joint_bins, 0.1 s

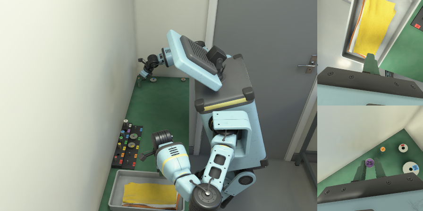R joints 101 80 -96 90 -112 50 -139, 527 -588 67, 48 -18 -86, -35 -94 0, 24. L joints 105 78 -80 142 -87 93 -107, 304 309 152, 0 0 -100, 17 -99 0, 0. Torso joints 457. Base. Camera 244 1122 1148, 7 -79 -60, -100 -9 0

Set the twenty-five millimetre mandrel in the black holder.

131 131 131 135 128 134 128 0 128 128 128 128 128 128 128 0 128 128 128 128
